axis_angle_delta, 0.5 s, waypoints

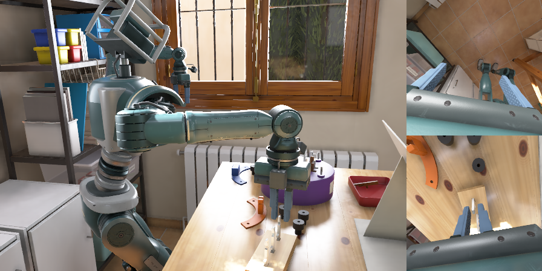R 165 -640 84, -2 -1 -100, 59 -81 0, 16. L 385 325 186, 0 0 -100, 0 -100 0, 110. Base. Camera -310 -1176 465, 46 85 -27, 88 -48 -3

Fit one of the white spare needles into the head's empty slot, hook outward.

right position: 0.0 0.0 -1.8; rotation: 0.59 0.42 -0.68 0.1; gripper: 0.0
left position: 0.0 0.0 0.0
base: 0.0 0.0 0.0
